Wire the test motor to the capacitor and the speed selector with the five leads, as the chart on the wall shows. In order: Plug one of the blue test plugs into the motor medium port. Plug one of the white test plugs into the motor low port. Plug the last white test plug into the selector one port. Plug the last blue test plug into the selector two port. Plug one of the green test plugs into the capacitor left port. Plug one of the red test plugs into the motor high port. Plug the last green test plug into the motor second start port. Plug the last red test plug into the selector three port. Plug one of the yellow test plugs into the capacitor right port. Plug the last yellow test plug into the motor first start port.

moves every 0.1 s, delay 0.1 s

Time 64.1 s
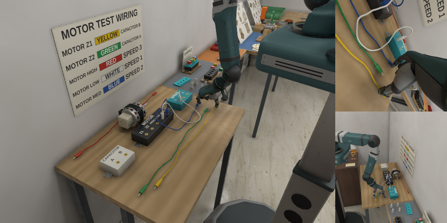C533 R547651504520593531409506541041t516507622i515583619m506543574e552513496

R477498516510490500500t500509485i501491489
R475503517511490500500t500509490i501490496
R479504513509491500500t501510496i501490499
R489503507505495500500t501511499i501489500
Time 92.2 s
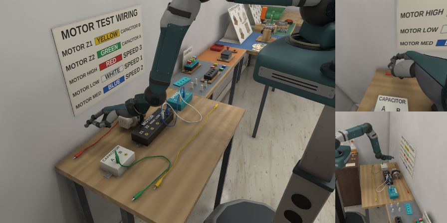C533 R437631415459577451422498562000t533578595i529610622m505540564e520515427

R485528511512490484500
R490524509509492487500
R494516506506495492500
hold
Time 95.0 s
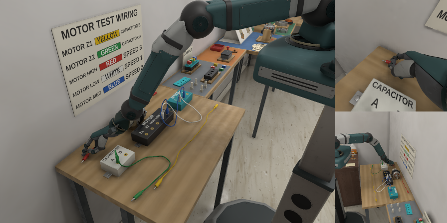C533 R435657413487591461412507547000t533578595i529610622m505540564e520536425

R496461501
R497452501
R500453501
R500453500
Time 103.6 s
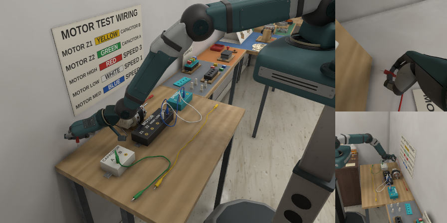C533 R414638422440570540426472439001t519535606i519556607m506545562e520538424

R496487512527491509500i501495498
R500479516524493508500
R505467522519497506500
R510456526512500504500
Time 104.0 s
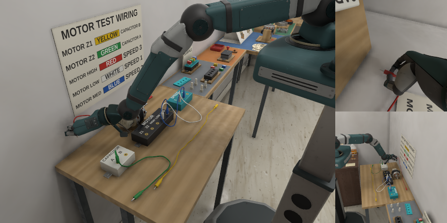C533 R412630428428544553436489424001t519535606i519556608m506545562e519532426

R514449528506503501500t500508496i501493496
R515446529502504500500t500509496i501492496
R515445528500505500500t501510495i502491495
R516446529499505500500t501511494i502490494
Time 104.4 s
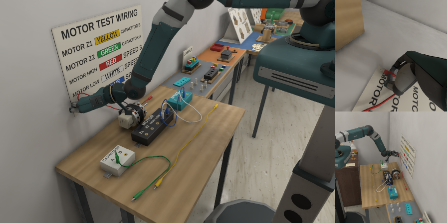C533 R418608439429537559434493425000t519535606i519556608m506545562e521508431

R518447531499505499500t501512493i502489493
R520449533500506499500
R521451535500506500500t501513493i502488493
R517463528499505500500
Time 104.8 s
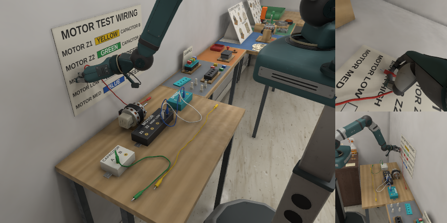C533 R426585452433538564429494430001t519535606i520556608m506545562e529487436

R509482515
Rt501512494i499489494
Rt501508496i498493496
Rt501506497i498494497
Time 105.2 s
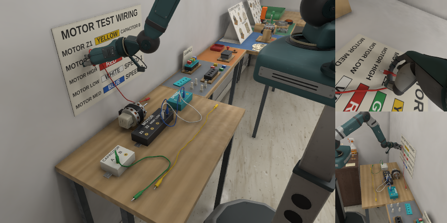C533 R429578457435538566427493432000t518535606i521556608m506545562e532483438

R501500501500500500500
R501500501
hold
R501500501
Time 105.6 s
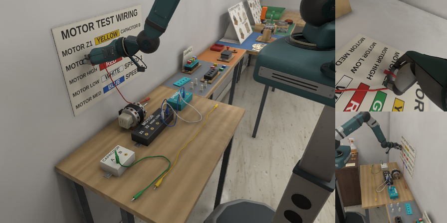C533 R429578458435538566427493432001t519535606i519556608m506545562e532483438

R501500501
hold
hold
hold
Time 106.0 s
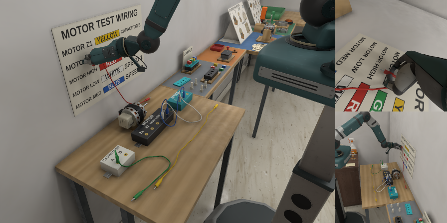C533 R430578458436538566427493433001t519535606i519556608m506545562e532483438

hold
R520488506500502500500
R541478511500503500500
R555481506t500507496
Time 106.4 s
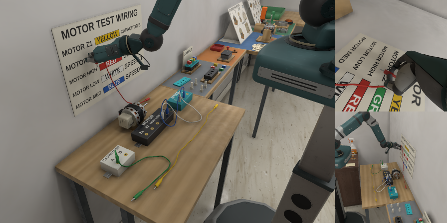C533 R438574460437538567425493434001t519535606i519556608m506545562e536476439

R560493499t500508495i501493496
R561502493t501510495i502492496
R560507491t501511494i502490494
R560512491t501512494i502489494
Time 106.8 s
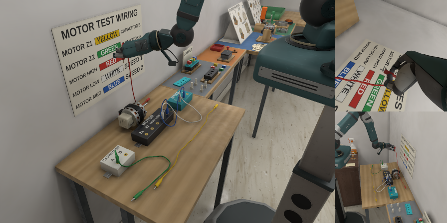C533 R463573457437538568425493434000t519535606i519556608m506545562e543467438

R558520493t501513493i502488493
R548534495500501500500
R537547498
R523556501
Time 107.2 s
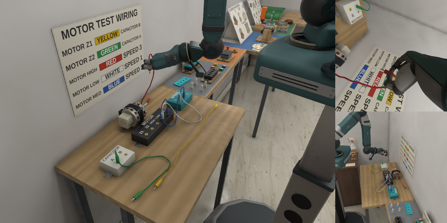C533 R484587455438538568424493435000t519536606i519556608m506545562e536476439

R514560503501501500500t501511494i502490494
R508561505500501500500t500510495i501491495
R505561505500502500500t501511494i501490494
R500558506t501513493i499488493
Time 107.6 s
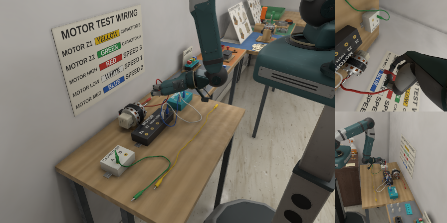C533 R488613457439538570423493436000t519536606i520556608m506545562e523505443

R496553506t501513492
R495544506500501500500i499488492
R496537504t502514492
R497528502
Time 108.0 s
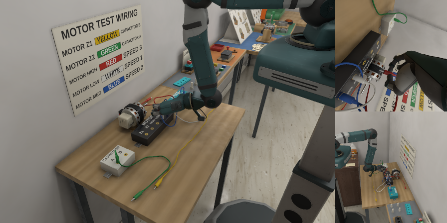C533 R486633459440537571422493438000t517536606i520556608m506545562e521525445

R499521500499500499500
R500511500t502511494i502490495
Rt502507496i501494497
R500500500t502506497i501495498
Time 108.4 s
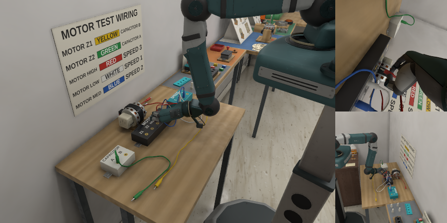C533 R486639460440538571422493438000t519536606i519556608m506545562e521530445

Ri501495497
hold
hold
R499499500
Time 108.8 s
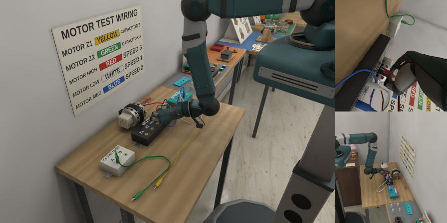C533 R486639459441538571422493438000t519536606i518556608m506545562e521530445

hold
hold
hold
R501501499504498499500
R501503499508497499500
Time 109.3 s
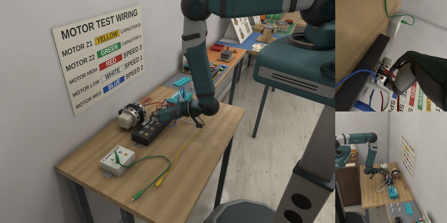C533 R486639459440538571422494438000t519536606i518556608m506545562e521530445

R501503499509497499500
R501503499508497499500
R501504499505498499500
R501504500
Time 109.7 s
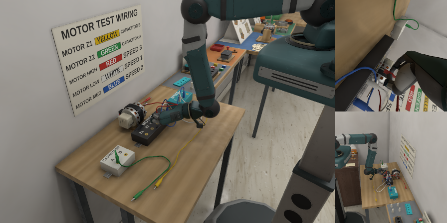C533 R486640459438530572425503434000t519536606i518556608m506545562e521533444

R500503500
R500503500
R500504500
R500504500
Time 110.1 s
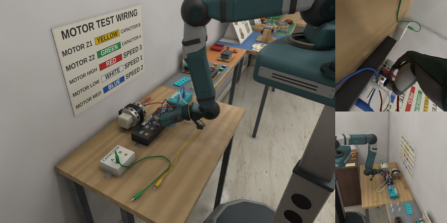C533 R486641459438530572425504434000t519536606i518556608m506545562e521534444

hold
hold
R500501500t500507496i501493496
Rt501508496i502492495
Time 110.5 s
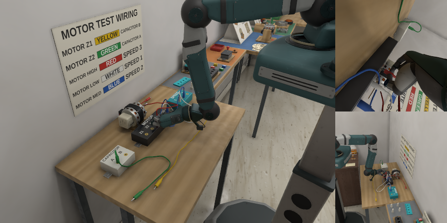C533 R486642459438530572425504434000t519536606i518556608m506545562e521535444

Rt501511494i502489493
R500501500t502515492i503486491
R501502501t502517490i504484490
R501503501i504484489
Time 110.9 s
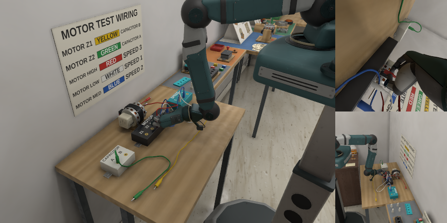C533 R486642459438530572425504434000t519536606i519556608m506545562e521535444

R501504501t502517490
R501504500
R500504501
R501504501
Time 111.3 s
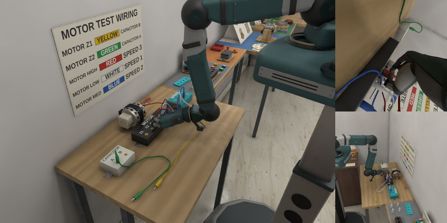C533 R486643459438530573425503434000t519536606i518556608m506545562e521536445

R501505501
R501505500
R502506500
R502506500
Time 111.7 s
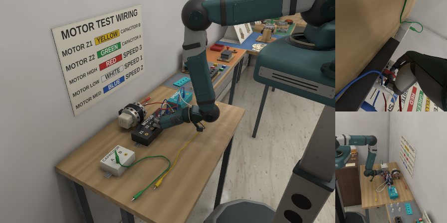C533 R486644459438529573425503434000t518536606i518556608m506545562e521537445

R501507501
R501507501
R501506501
hold
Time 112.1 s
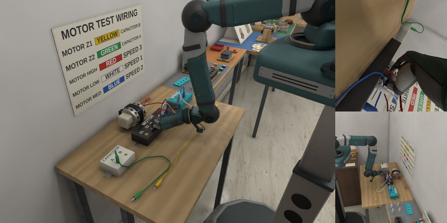C533 R486645459438529573425503434000t518537606i518557608m506545562e521538445

hold
hold
R501502500t502509496i502491495
R500500499t501500500i500499500
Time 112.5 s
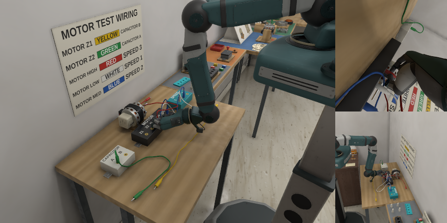C533 R486645459438530573425503434000t518536606i518557608m506545562e521538445

Rt500498500i500502500
R500500500501500500500t499496501i499504500
Rt499494501i499507500m500499503
Rt500493501i499507499m500499506
